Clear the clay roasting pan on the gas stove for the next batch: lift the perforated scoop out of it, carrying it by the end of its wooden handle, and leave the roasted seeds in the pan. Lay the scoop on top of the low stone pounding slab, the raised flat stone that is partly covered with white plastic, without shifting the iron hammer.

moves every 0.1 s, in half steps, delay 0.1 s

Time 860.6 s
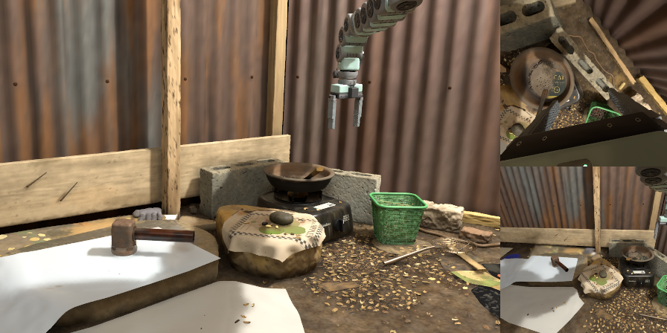C514 R585589762500600500583500556110e592495711

hold
R494504492501502501500e500522480
R487506476504506501500e504556453
R480510455507510501500e513578426
R477512444510512504500e527576418
R472512440510512504500
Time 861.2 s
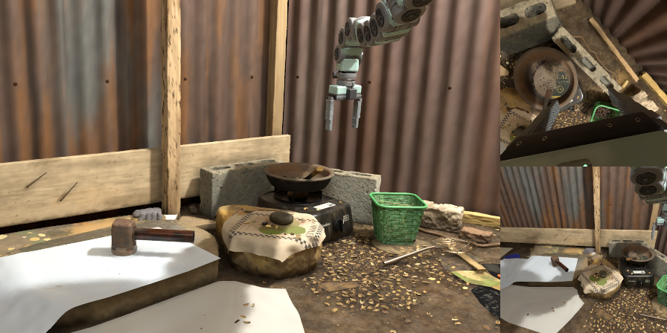C514 R582590756499600504586499551110e593504702

R468514433510514504500e537554419
R462516424511516506500e544546417
R461518417513518507500e544546417
R458518411513520507500
R456516413514522508500
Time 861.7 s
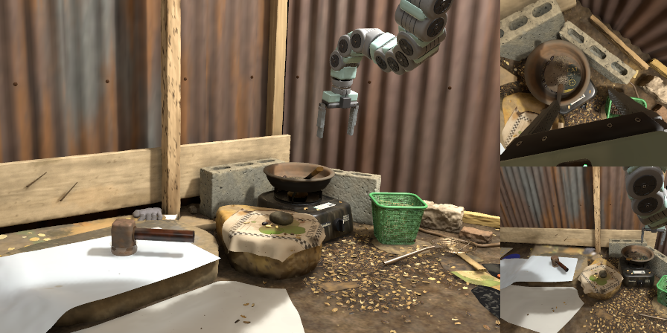C514 R573593737496599516592497538110e604519680

R456518416517524508500
R458518414514522508500
R459518413510514507500
R459518416507508504500
R462518421506508503500
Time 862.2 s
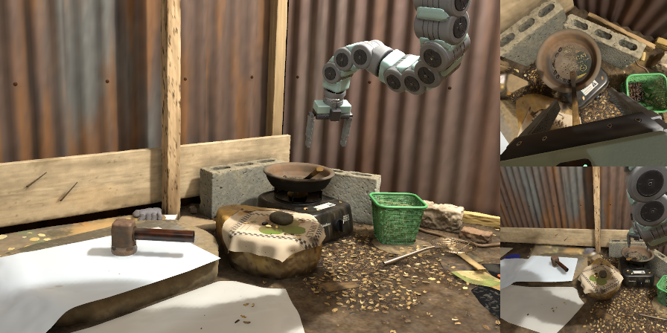C514 R562597714494595530598499522110e606531656

R469514437503508503500
R480512458503504503500
R488506478501502501500
hold
hold
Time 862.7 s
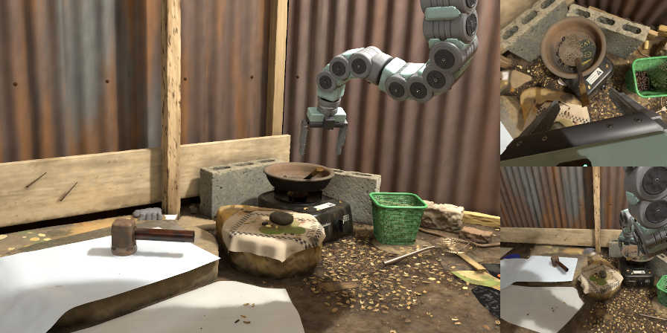C514 R557600701495594533599500517110e604536644

hold
R499502501500500500460
R497516506500500500460
R496534513500500500460
R496552518
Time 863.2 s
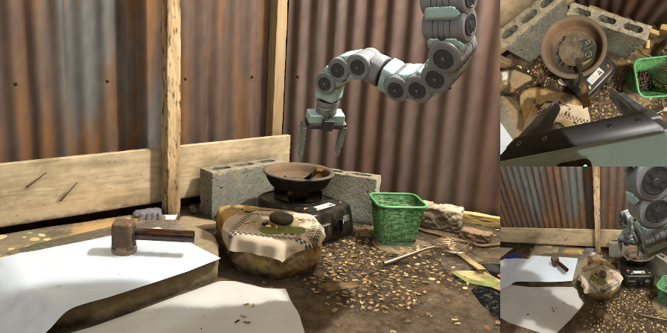C514 R556602702494594533599500517110e603536644

R499566521
R497562520501500501460
R500552514500500500465
R502536510
R500522508
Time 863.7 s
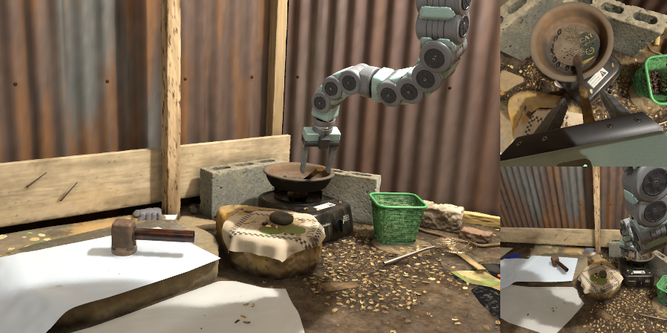C514 R555617707495595532599500517071e599540647

R500512506
hold
hold
hold
R501500499
R501500499500500500460
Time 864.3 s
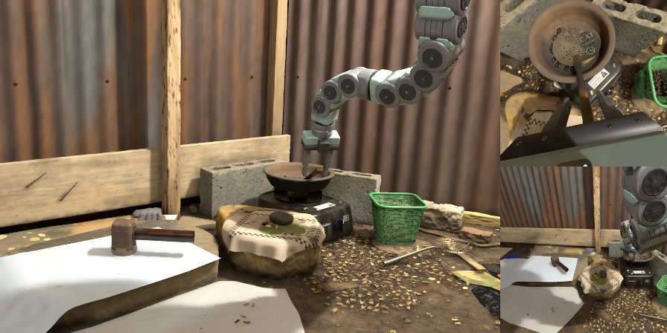C514 R555619708495594532599500517058e599541647

R500500500500500500460
R500500500500500500460
R500500500500500500460
R500500500500500500460
R500500500500500500462
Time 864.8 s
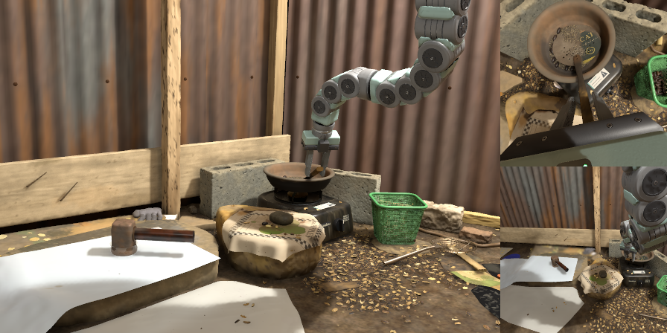C514 R555619708495594532599500517034e599541647

hold
hold
hold
R500494503
R501488504
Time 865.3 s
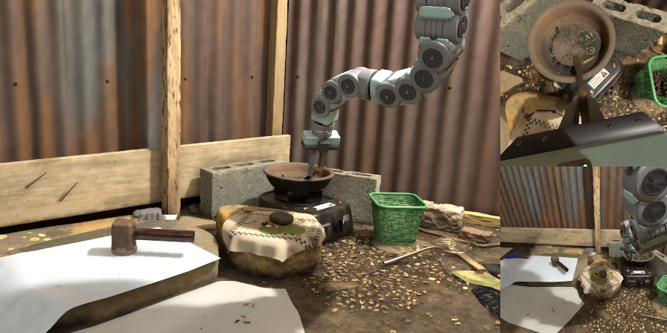C514 R555619708495594532599500517019e599541647

R499480507
R497474509
R497466509
R497462509500500500500e506484514
R499468504494500500500
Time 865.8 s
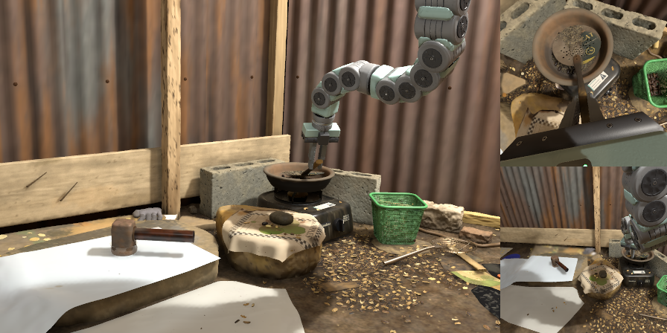C514 R554613709495595532599500517019e599539649

R499472501487500499500
R499468499480500497500
R501460496477500495500
R501452496476500496500
R500446494473500496500
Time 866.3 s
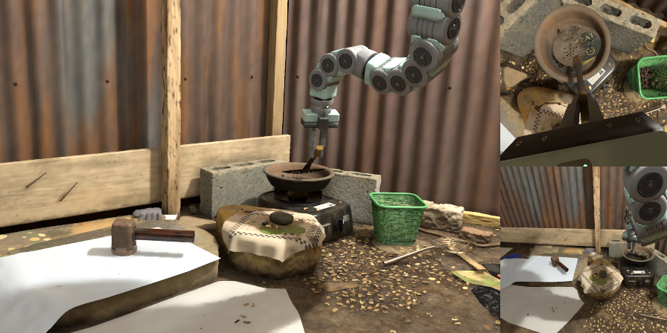C514 R555603709497599517599500517019e596533657

R500440492472500495500e475454563
R500436492469498495500e484440577
R503442491467498493500e498424585
R503444494472500495500e498416579
R500452494480500495500e496428550
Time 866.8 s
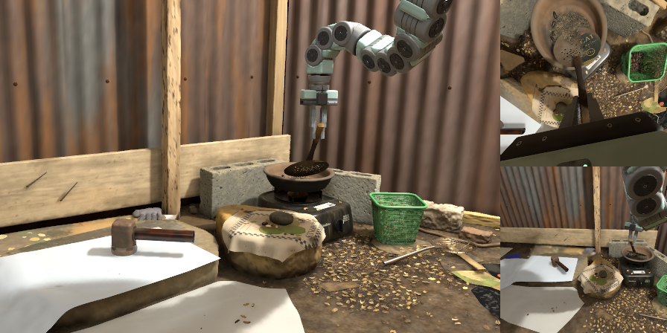C514 R555588707502599489598500517019e592519675

R499462496486500497500e488448530
R499480499497500500500e502470510
R499492504510502501500e520486494
R503500503520500503500e535496481
R500500506527500504500
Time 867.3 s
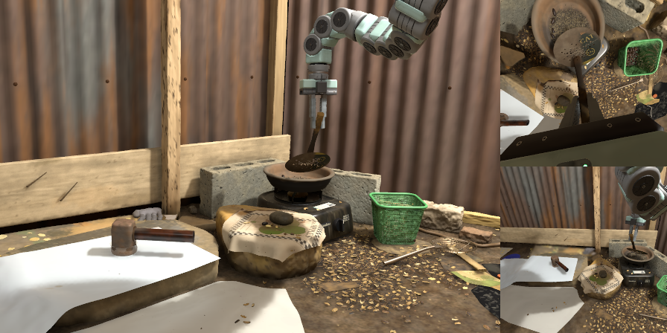C514 R555581707502599486599500516018e593507682

R497498509533500507500
R500500508533500507500
R499500507533500507500e542514463
R499498510535500507500e536524457
R496496510535500507500e532528453
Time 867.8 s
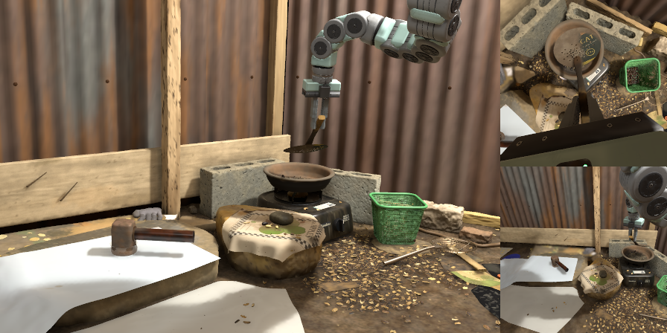C514 R554580709498598517599499517019e605508674

R499496507533500507500e526530453
R499496507527500507500
R500498506521500504500e515520467
R499496507511500503500
R497496503504500501500
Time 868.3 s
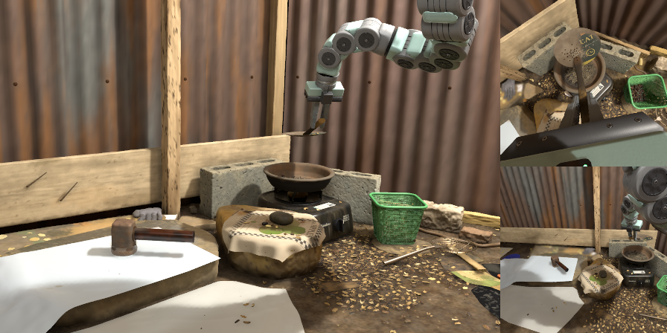C514 R554580711493591541599500517019e611515662

hold
hold
hold
hold
hold
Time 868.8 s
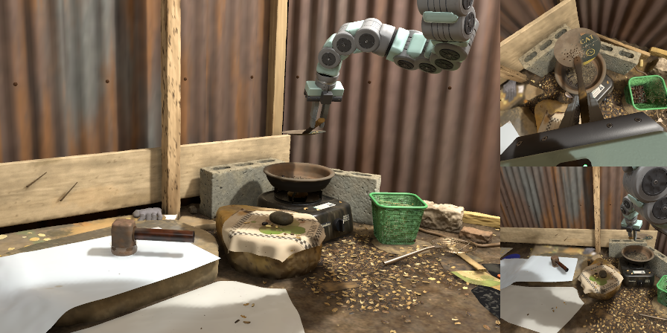C514 R554579711493590542599500517018e611515662

hold
hold
hold
hold
hold
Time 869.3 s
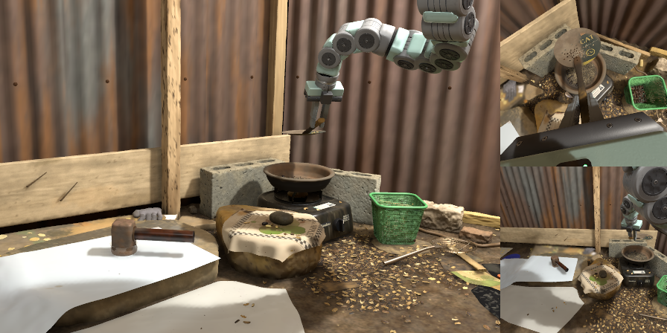C514 R554579711493590542599500517018e611515662

hold
hold
R500500500 B500503500
B500508501
B500514502
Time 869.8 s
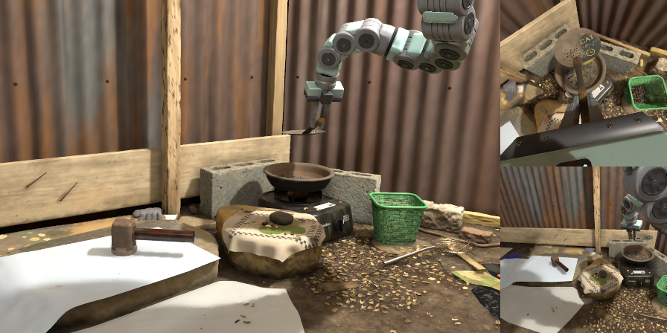C514 R554580711493590542599500517018e611515662

B500520504
B500526504
B500532505
B500538506
B500543507
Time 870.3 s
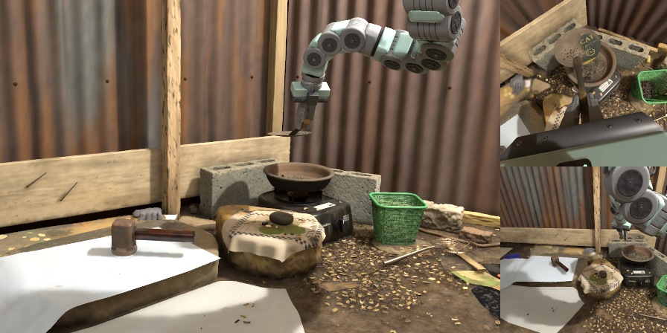C514 R540580702492590542598500519018e600515654

B501547507
B501551508
B500555509
B500559509
B500563509
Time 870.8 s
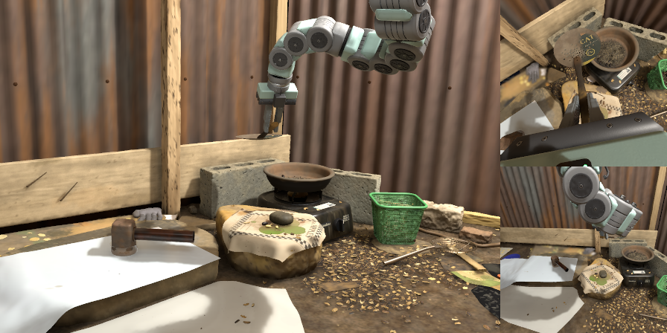C514 R513580683491590542598500522018e575515638

B500566510
B500568511
B500569511
B501570511
B501571511
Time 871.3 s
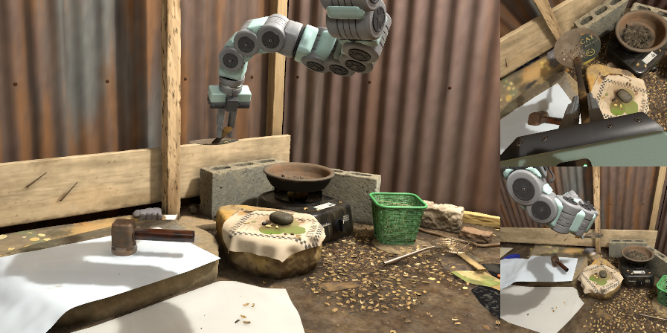C514 R478580657489590541597500526018e543515615

B500571511
B500571511
B500571511
B500569511
B500567511
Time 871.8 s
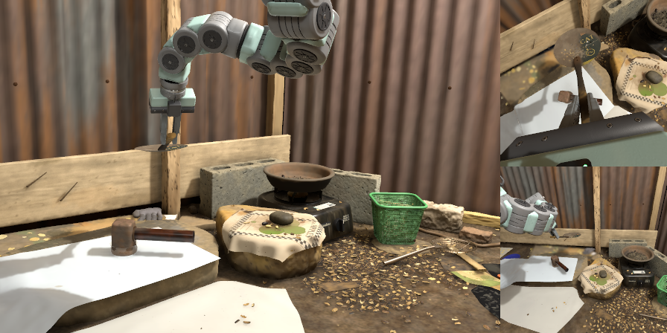C514 R442579627487590541595500530018e508515589

B500565510
B500562510
B500558509
B501555508
B501551508
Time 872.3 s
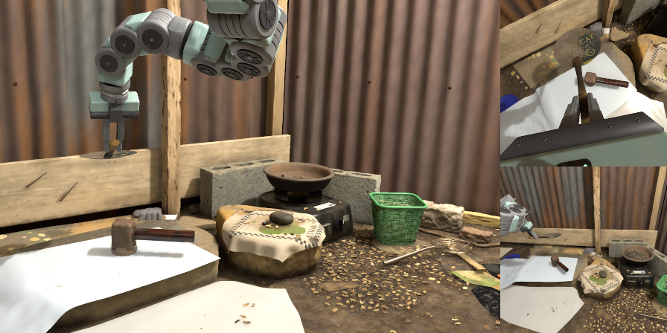C514 R412580601486590540594500533018e479515564

B500546508
B500541507
B500536505
B500531504
B500525504
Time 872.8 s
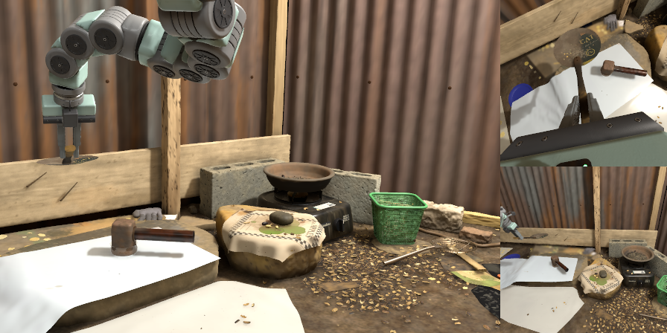C514 R392580582485590540593500536018e459515546

B500519503
B501513502
B501507501
hold
hold
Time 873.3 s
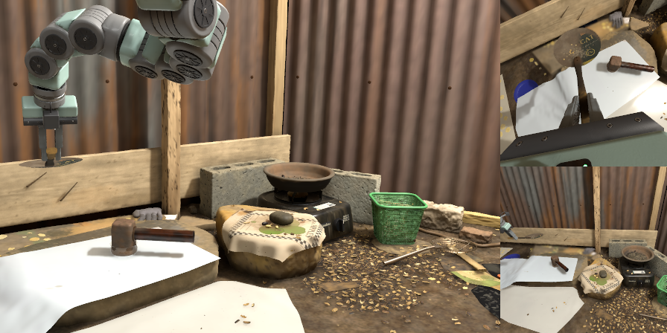C514 R385579576484590540593500537018e451515539

hold
hold
hold
hold
R500506500e500506500
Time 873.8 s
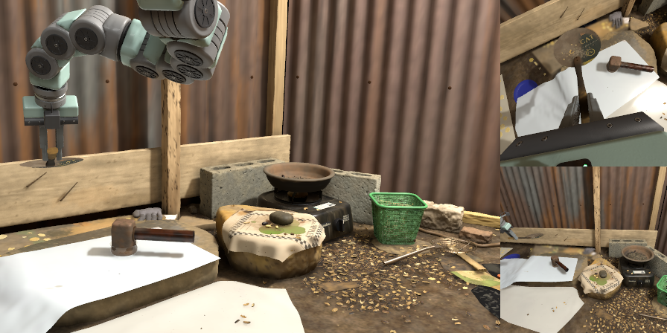C514 R386580576484590540593500537018e451515539

R500520500e500522500
R500538500e500538500
R500546500e500546500
R500546500e502546499
R500540500e500542500
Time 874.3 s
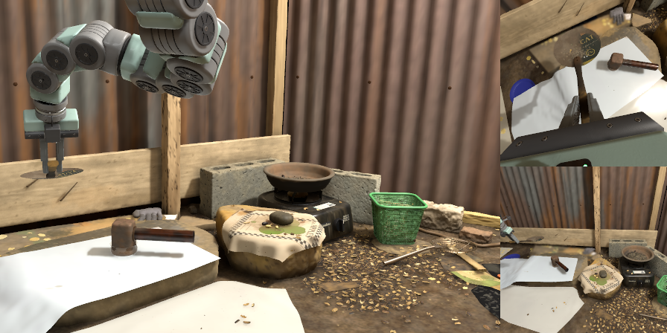C514 R385588576484590540593500537019e451522539

R500526500e500530500
hold
hold
hold
R500502500
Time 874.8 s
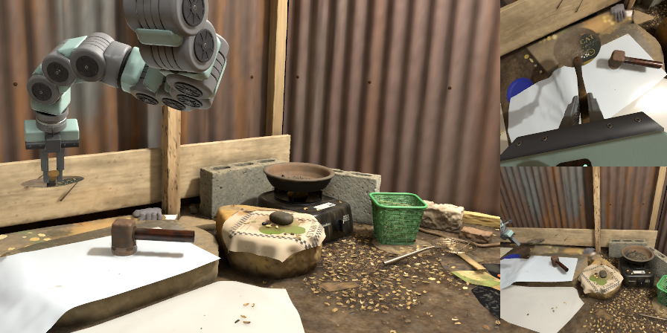C514 R385593576484590540593500536019e451528539

hold
hold
hold
hold
hold
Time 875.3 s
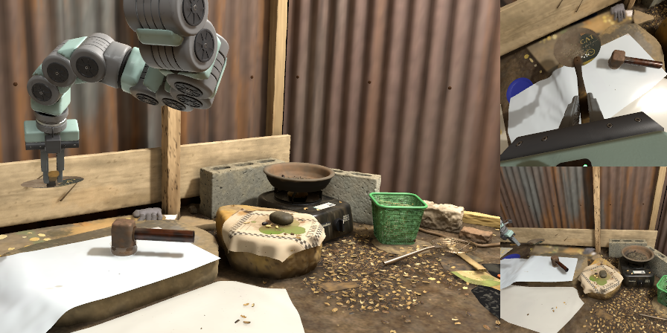C514 R385593576484590540593500537019e451529539

hold
hold
hold
hold
hold
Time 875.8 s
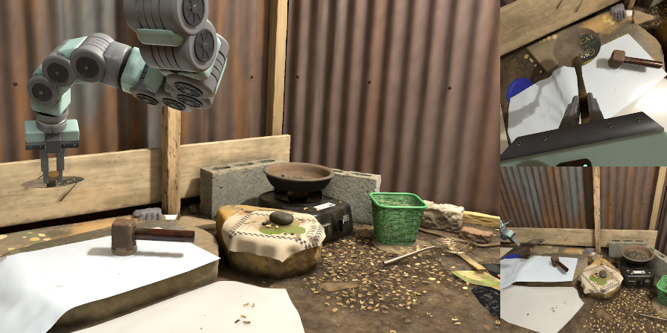C514 R385593576484590540593500537019e451529539

hold
hold
hold
hold
hold
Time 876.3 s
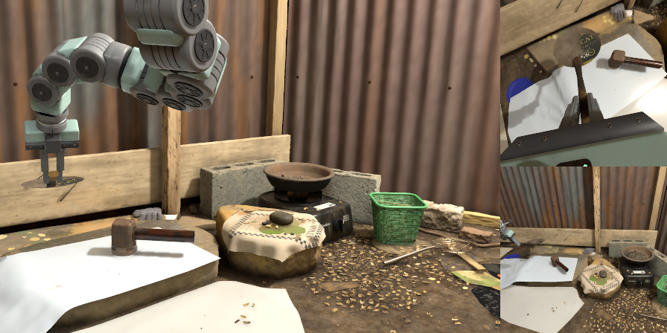C514 R385593576484590540593500537019e451529539

hold
hold
hold
hold
hold
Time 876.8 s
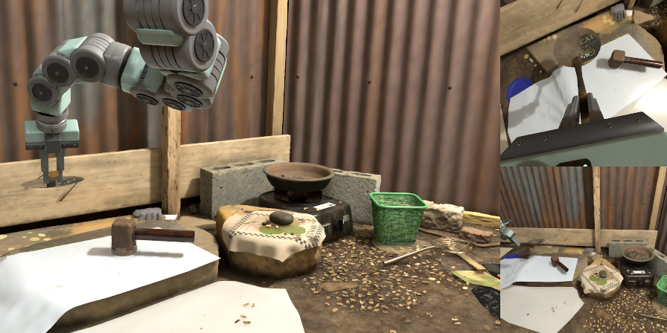C514 R385593576484590540593500537019e451529539

hold
hold
hold
hold
hold
